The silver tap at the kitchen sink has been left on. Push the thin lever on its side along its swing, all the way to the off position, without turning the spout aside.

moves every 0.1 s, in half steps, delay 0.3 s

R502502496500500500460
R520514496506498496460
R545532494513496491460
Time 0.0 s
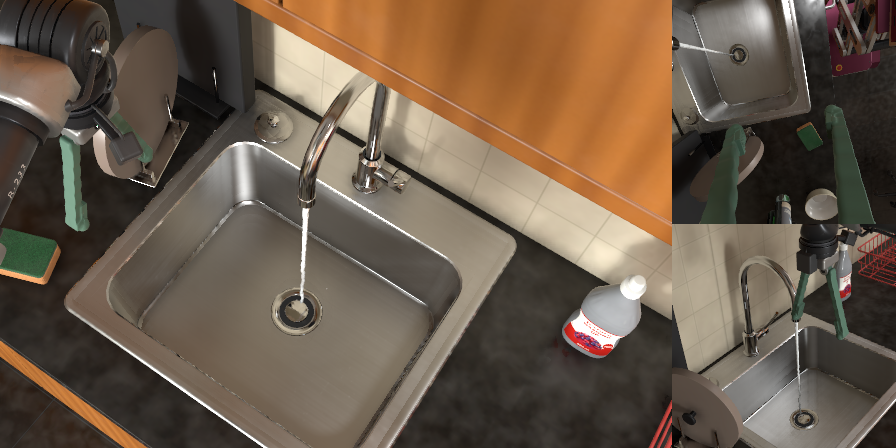C562 R453712367501600501446501416096e436669285

R569546490520494485460
R582556489524492482460
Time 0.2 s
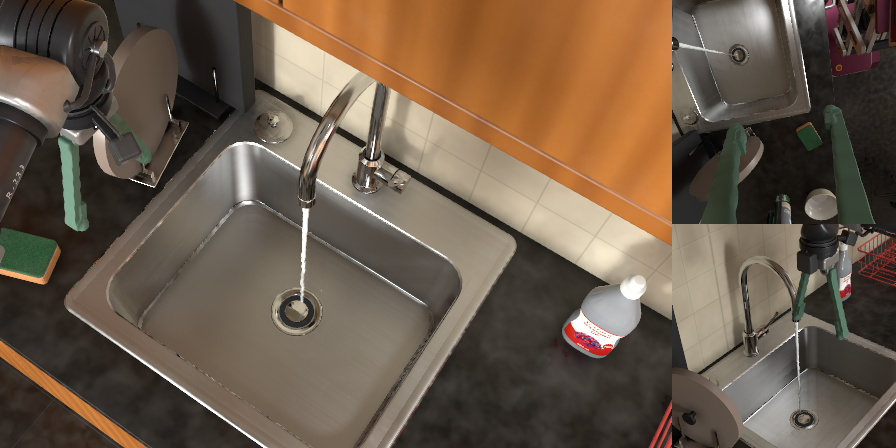C562 R454713367502600502447503415075e435667283

R589562493527492479461
R590564495528492478500
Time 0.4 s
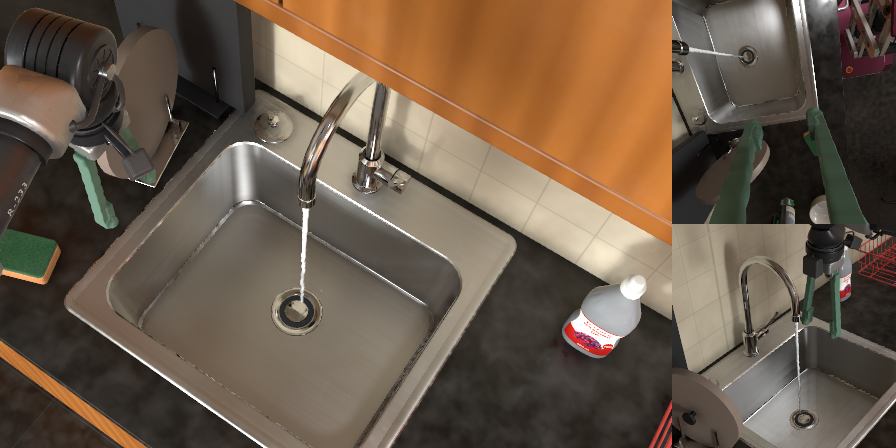C562 R461718365507599509449511415040e435664277

R589562497527492479500
R590562501527492479500
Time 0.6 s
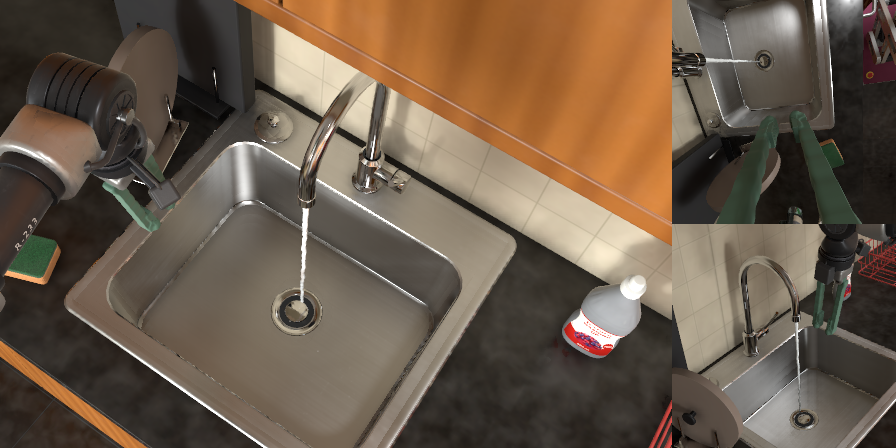C562 R471724365514597519453523415000e435661270

R592564505530492478500
R589562508530492478500
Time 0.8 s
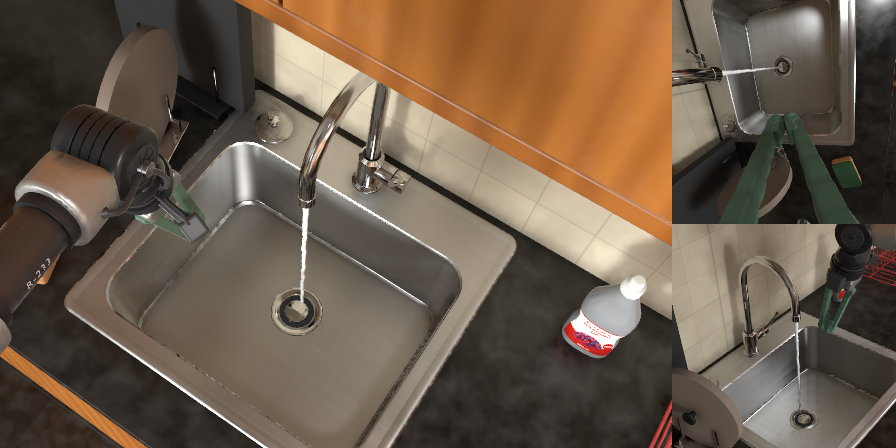C562 R480731364521594528458535416000e435659266

R589562512527492479500
R591566518527492479500
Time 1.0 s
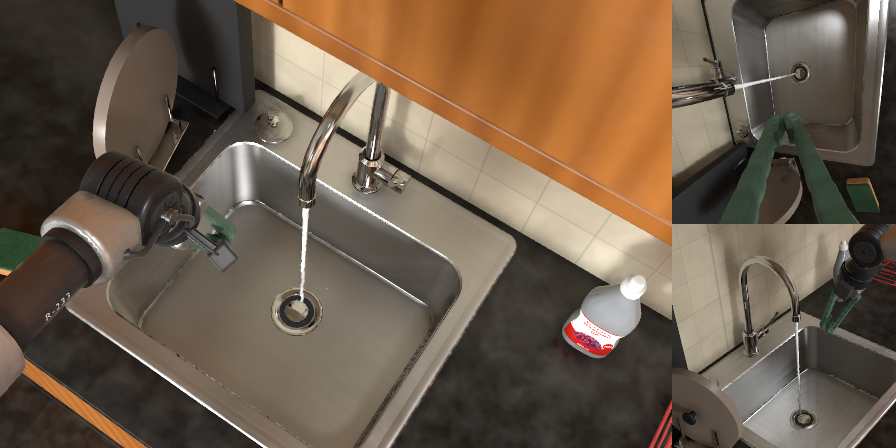C562 R490738365527588538464546419000e436659263

R591566522528492478500
R591566526528492478500
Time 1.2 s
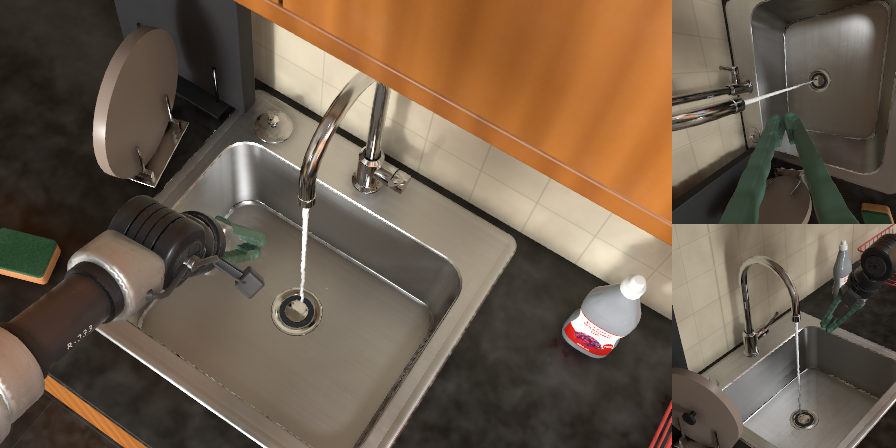C562 R496742365531583546468554422000e437659263

R587562536530490478500
R584560543529490480500
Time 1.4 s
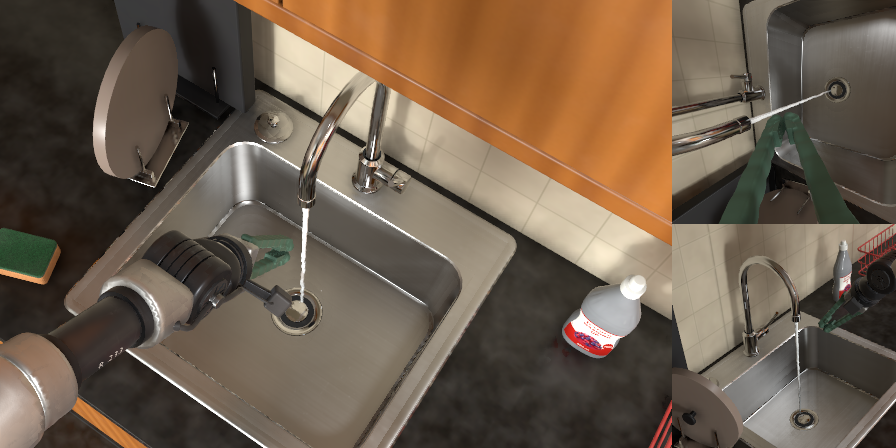C562 R505749368536576554475564427000e442660264

R577558553529490480500
R567554566530490478500
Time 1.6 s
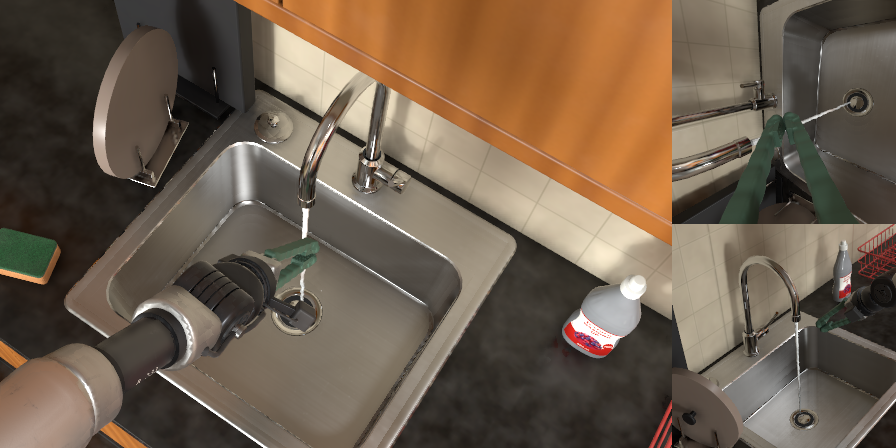C562 R517757372541564564485574435000e456665267

R559552578530490478500
R552544583528492478500
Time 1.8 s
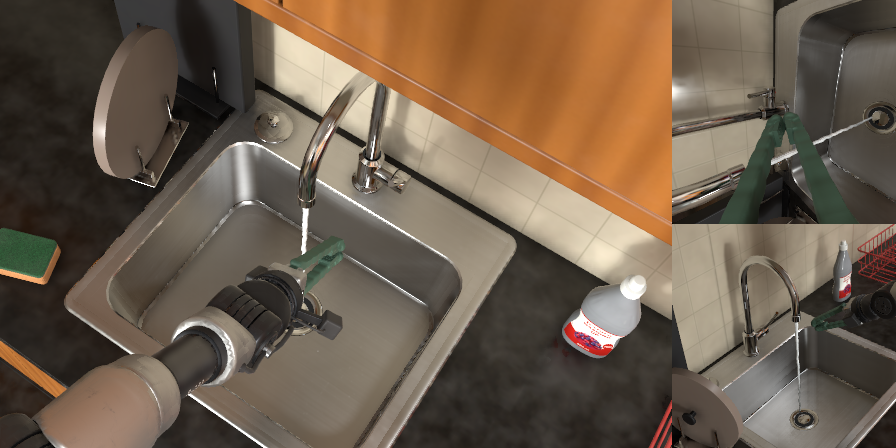C562 R523761376543557570491580440000e462667269

R543536579526492481500
R528524568522494486500e520566562
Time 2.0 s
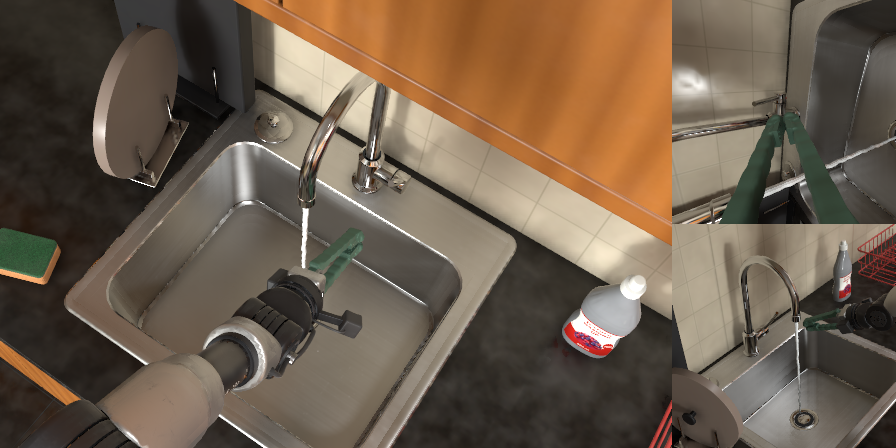C562 R531767385544544578502587451000e475679277

R516514542513496491500e506542545
R505506518507498494500e489516528
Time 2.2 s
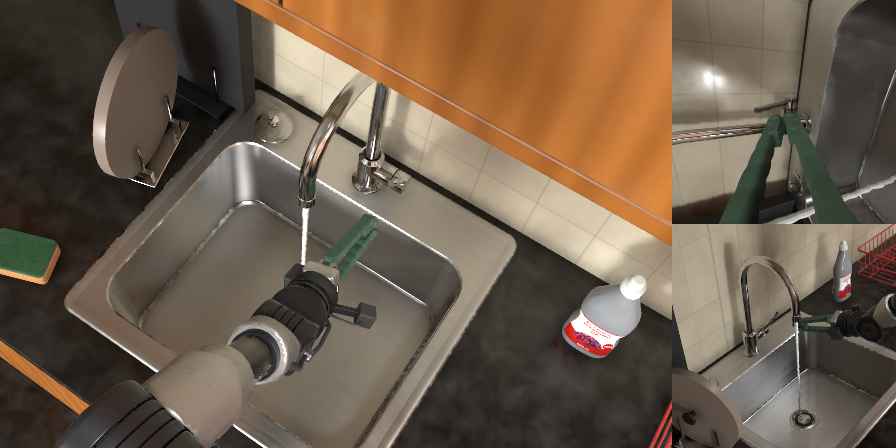C562 R535770392545535582508590457000e478684281

hold
R503504499
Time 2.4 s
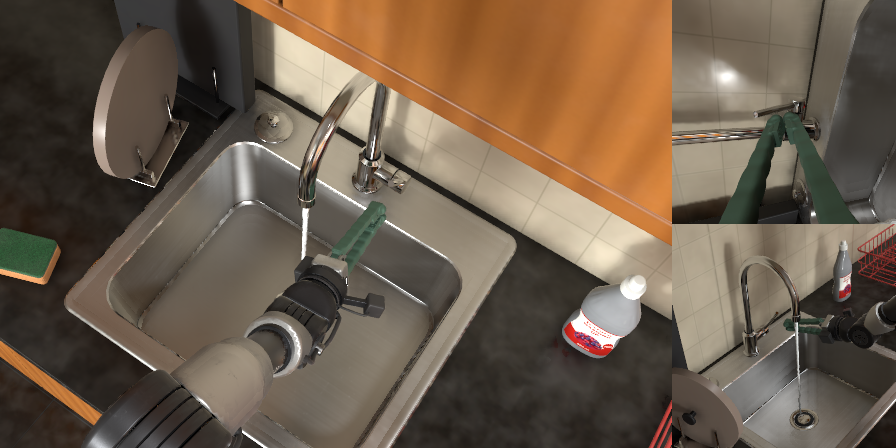C562 R538773399545527585514592463000e484693287

hold
hold
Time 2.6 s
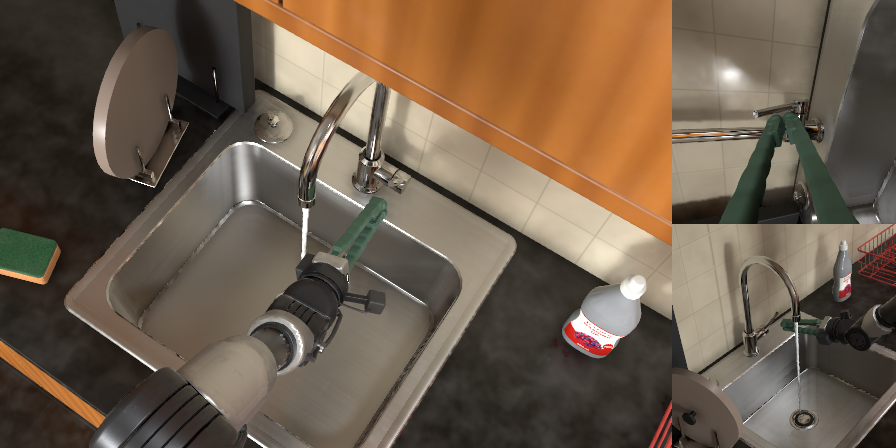C562 R538773399545526586515592464000e484694288

R504502500
R506504501
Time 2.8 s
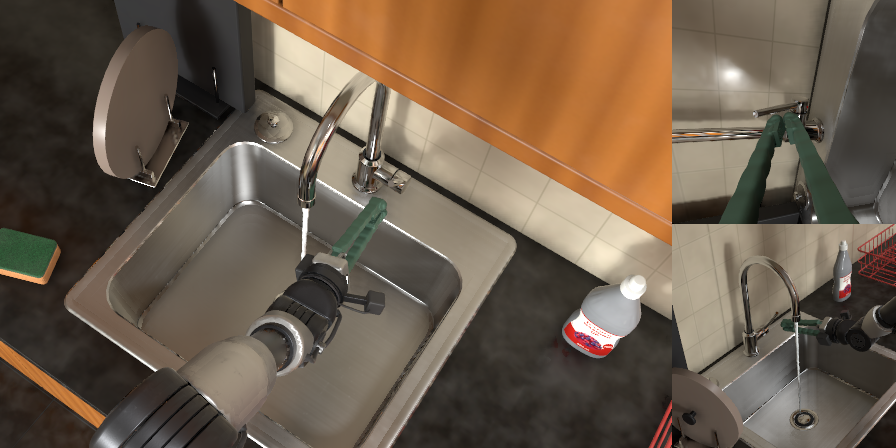C562 R538773399545526586515592465000e484694288

hold
hold
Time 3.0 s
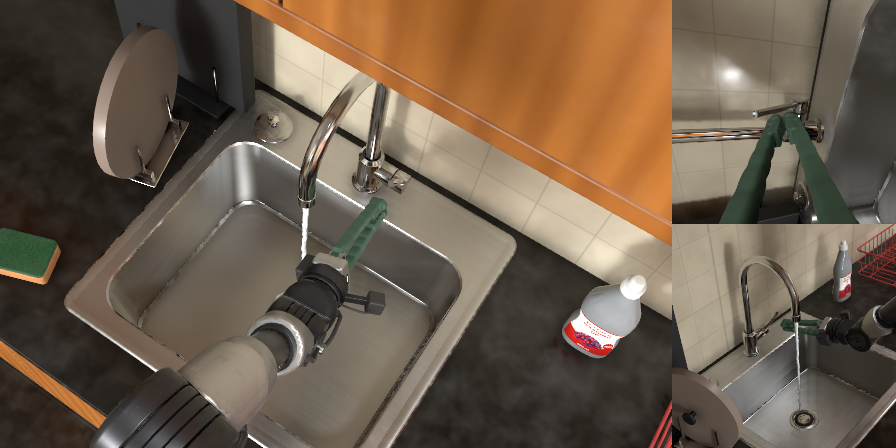C562 R538773399545526586515592465000e484694288

hold
R508502510
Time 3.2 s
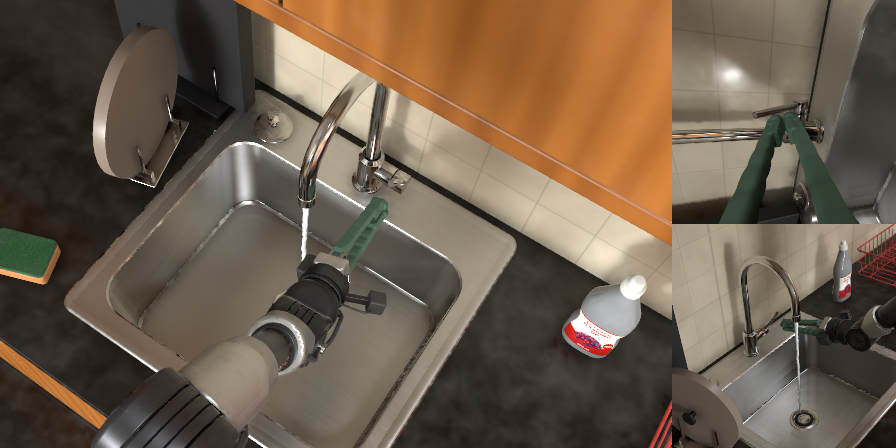C562 R538773400545526586515592465000e484695288

R514502522
R516504527
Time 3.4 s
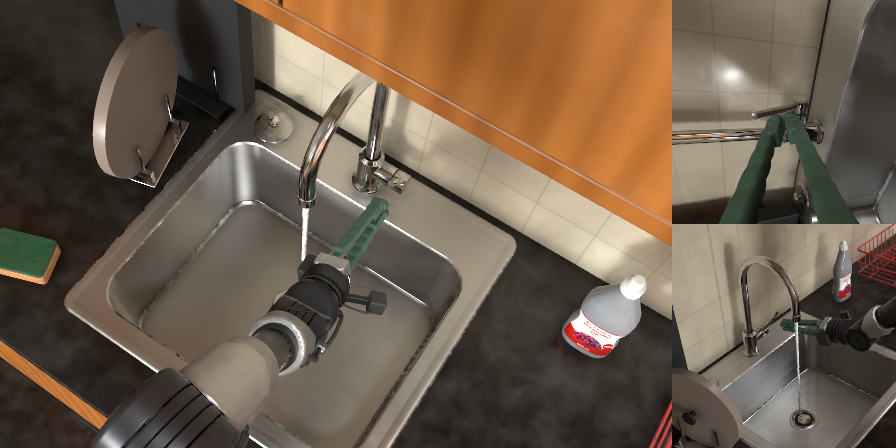C562 R538773400545526586515592465000e484695288

R516502527
R515494525
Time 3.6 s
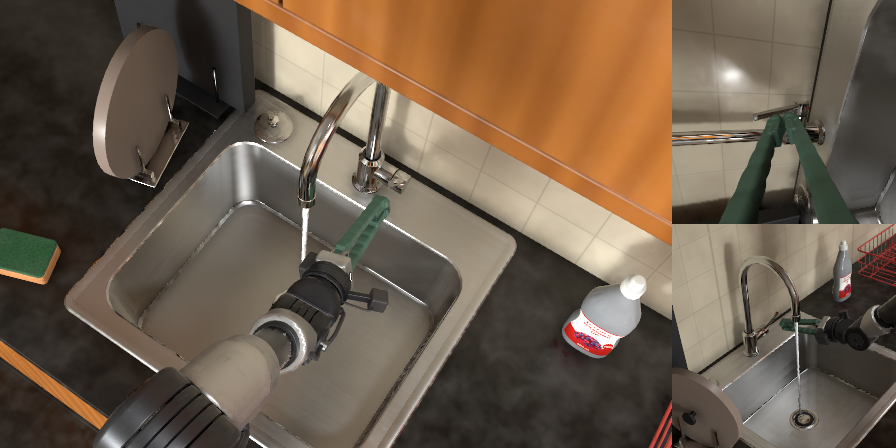C562 R540773402545526586515592465000e485696289

R514488522
R519484526
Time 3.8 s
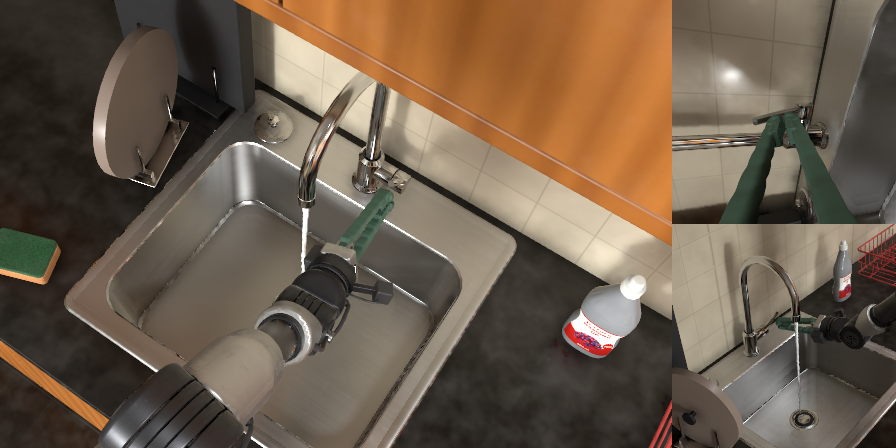C562 R541773404545526586515592465000e485697290

R521484527
R521486527
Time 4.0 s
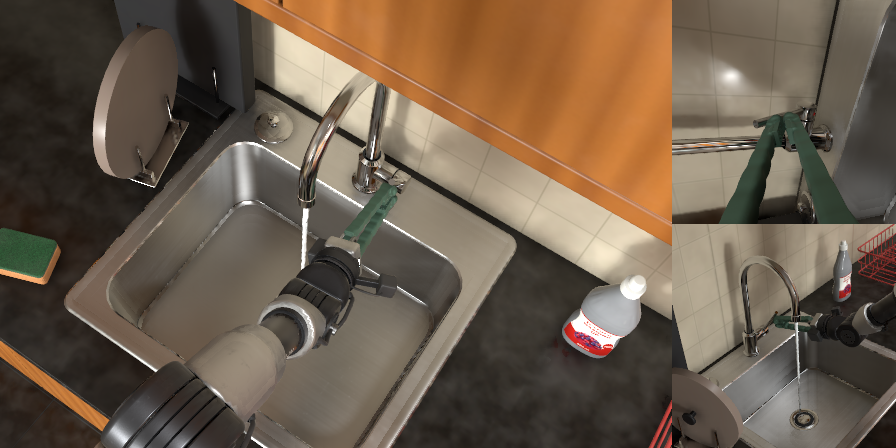C562 R542772406545526586514592464000e485699291

R520488529e485510524
R519490526e485512524
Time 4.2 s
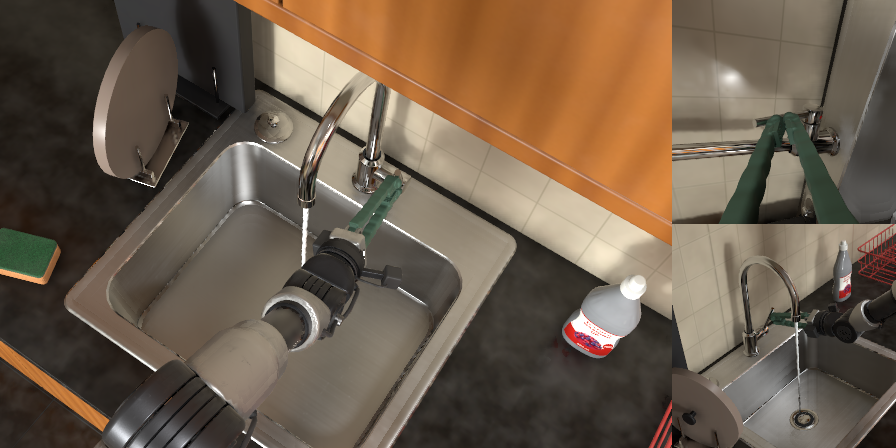C562 R544770409545526585514592464000e485700292

R516494523e482510525
R514496517e482508525
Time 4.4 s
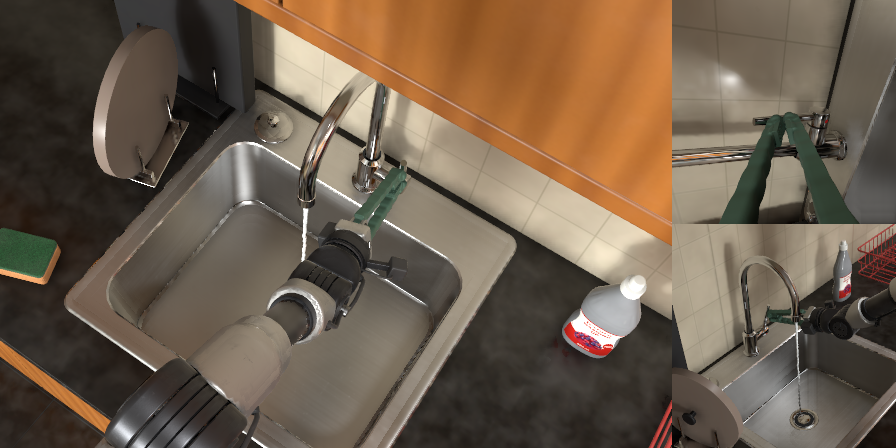C562 R546769412545527585514592464000e486702293

R513496515e480506524
R508498510e479502521
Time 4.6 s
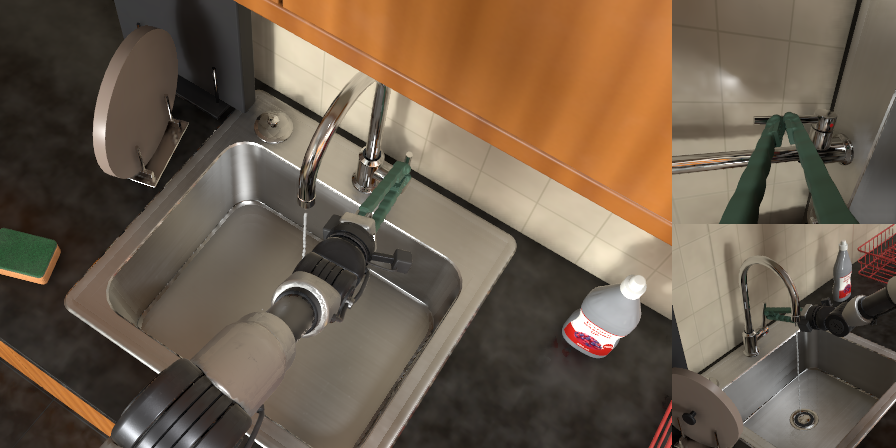C562 R547769414545527585514592464000e486702293

hold
hold
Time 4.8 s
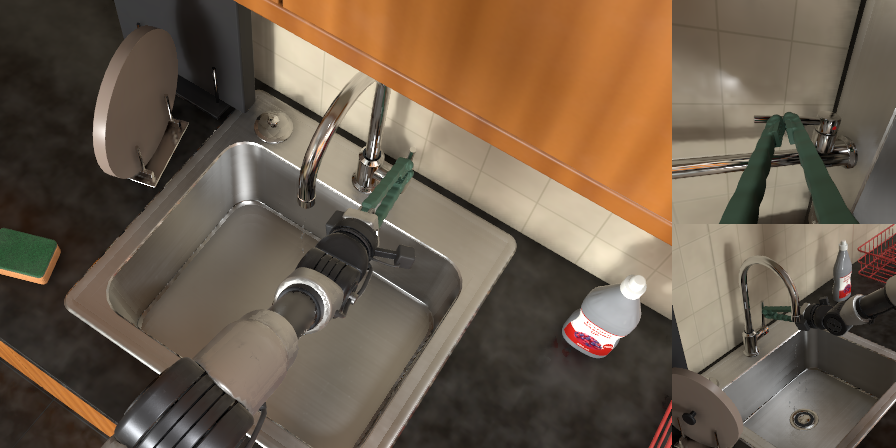C562 R548768415545526585514592464000e487704294

hold
R495496487
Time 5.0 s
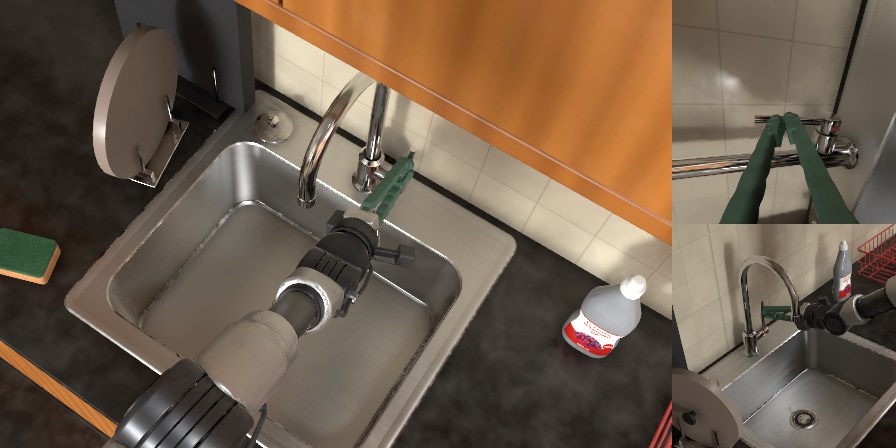C562 R548768415545526585514592464000e487704294

R480492462500500500540
R465492431500500500540
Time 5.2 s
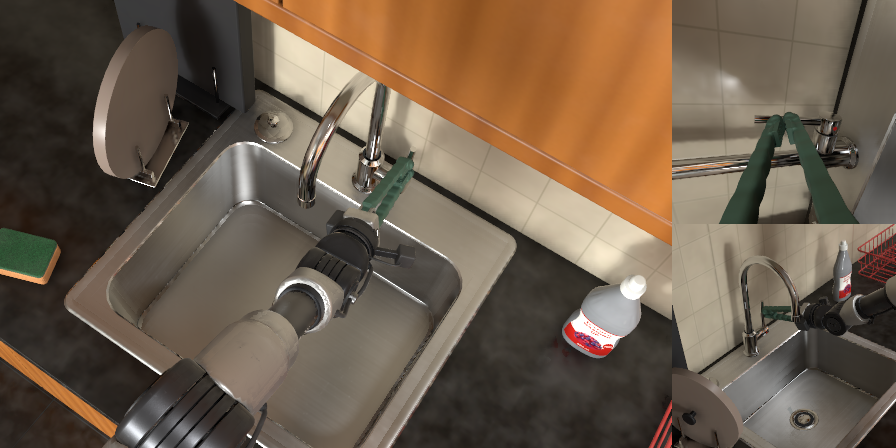C562 R548768415545526585514592464000e487704294

R457490416500500500540e458430472
R454492413500500500540e458432467
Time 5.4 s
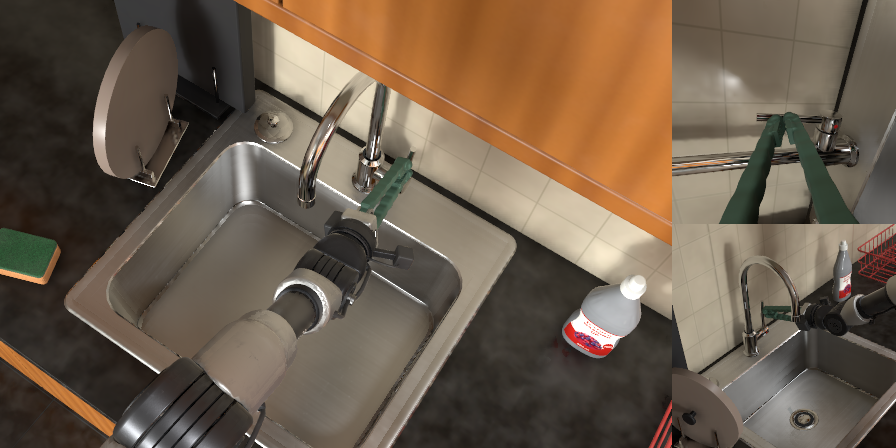C562 R545768412545526586514592464003e485700292

R454492417500500500540e457438469
R464494431500500500539
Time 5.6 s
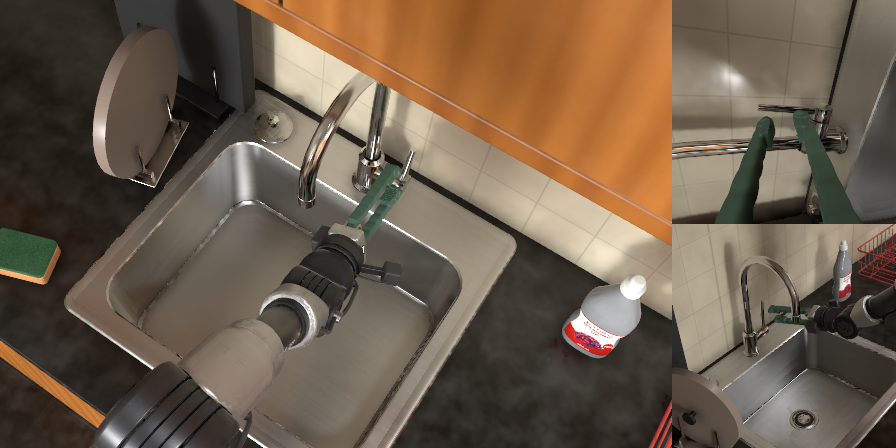C562 R542766406545526586515592465038e484697290

R476496452
R489500475
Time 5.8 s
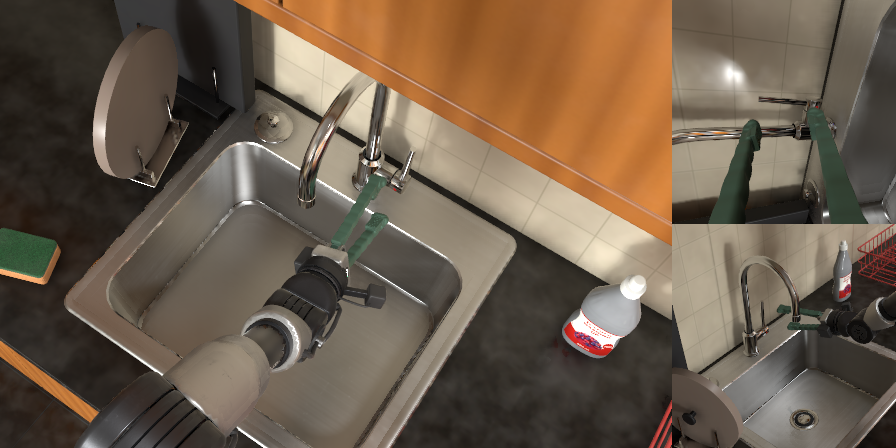C562 R535765394545525586515592465082e480687283

hold
hold
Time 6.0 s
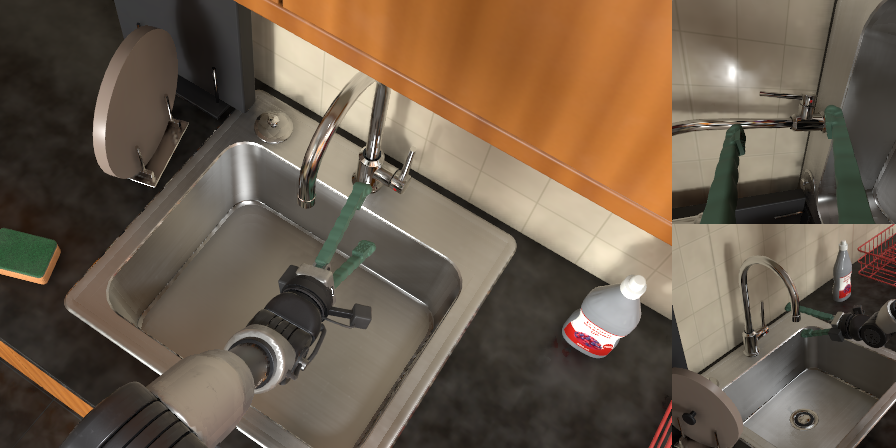C562 R531764389545525586515592465096e478683280

hold
hold
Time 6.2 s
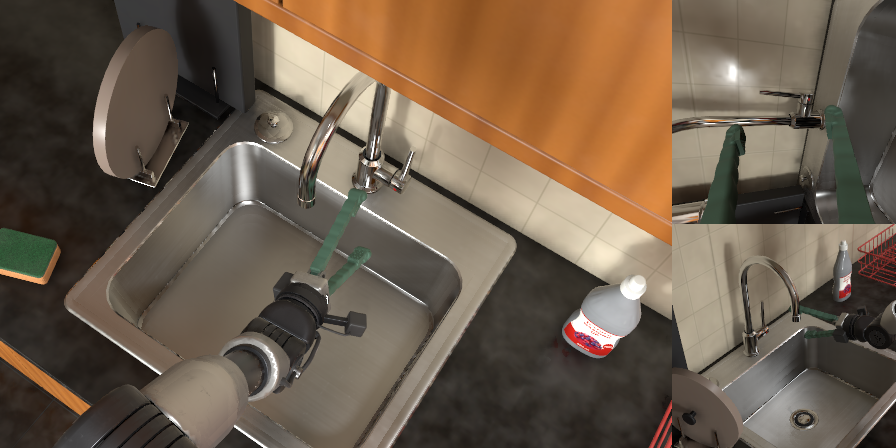C562 R531764388545525586515592465096e478683280

hold
hold
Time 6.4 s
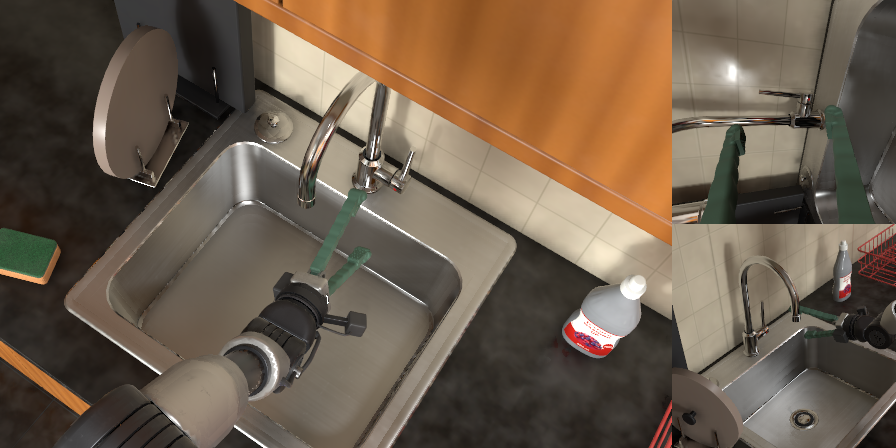C562 R531764388545526586515592465096e478683280

hold
hold
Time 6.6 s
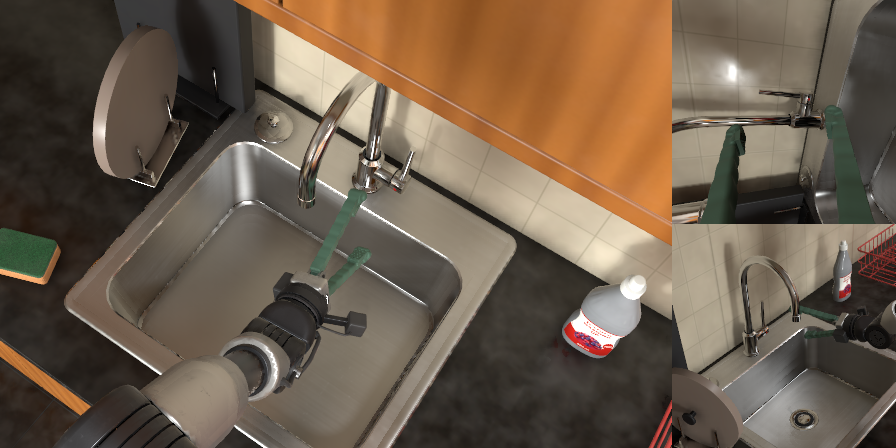C562 R531764388545526586515592465096e478683280

hold
hold
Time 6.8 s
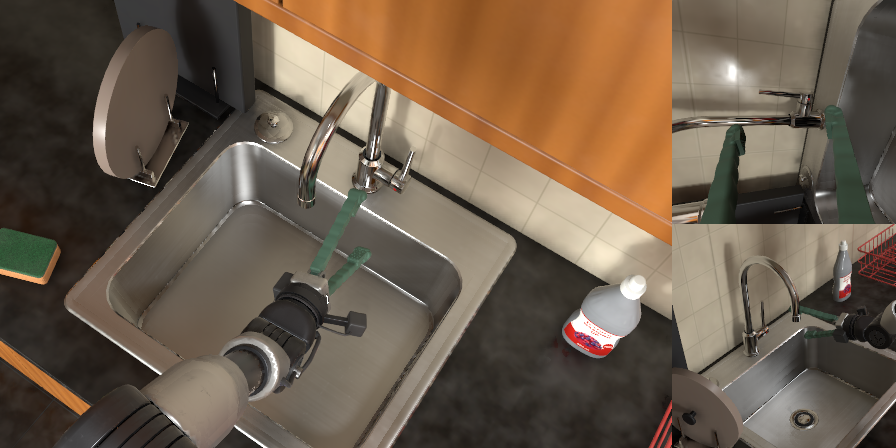C562 R531764388545526586515592465096e478683280

hold
hold
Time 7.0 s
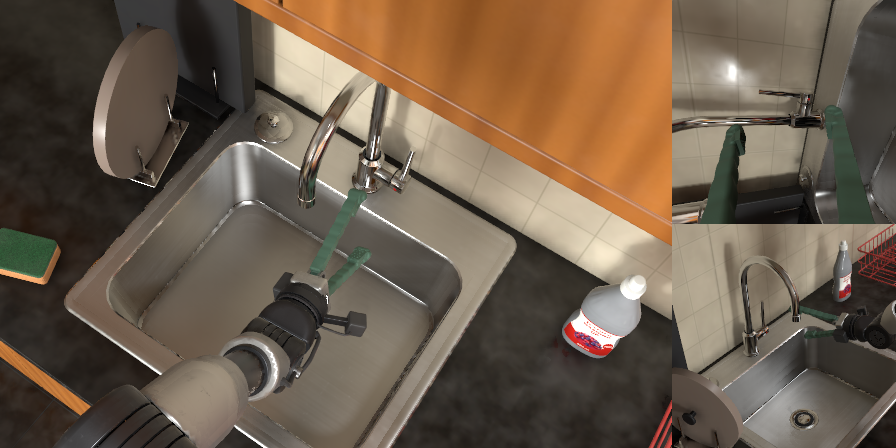C562 R531764388545526586515592465096e478683280

hold
hold
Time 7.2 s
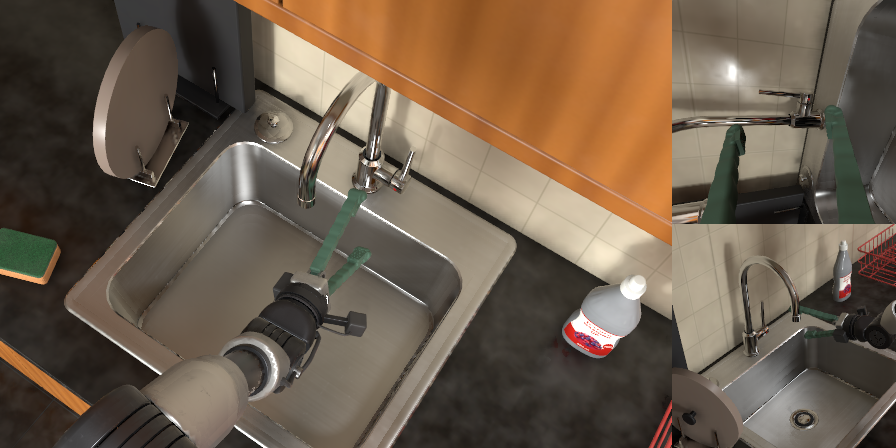C562 R531764388545526586515592465096e478683280

hold
hold
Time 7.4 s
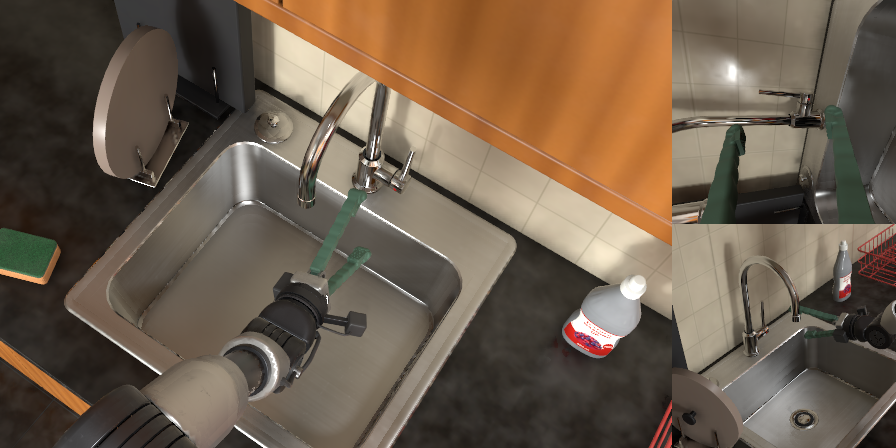C562 R531764388545526586515592465096e478683280

hold
hold
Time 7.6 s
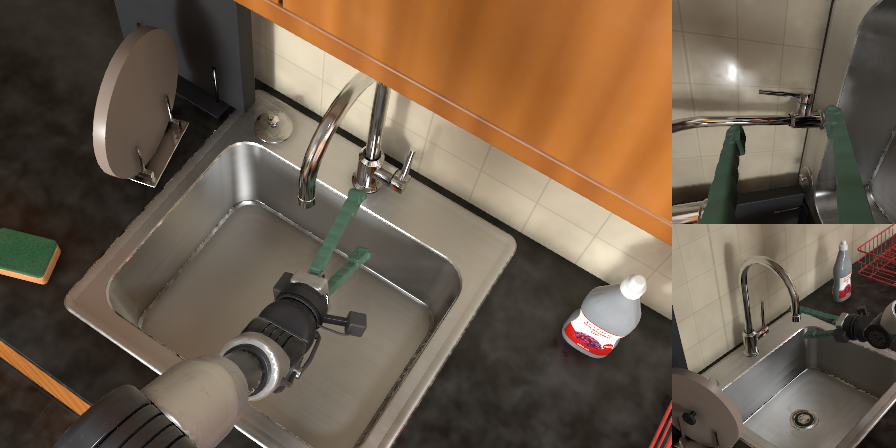C562 R531764388545526586515592465096e478683280

done
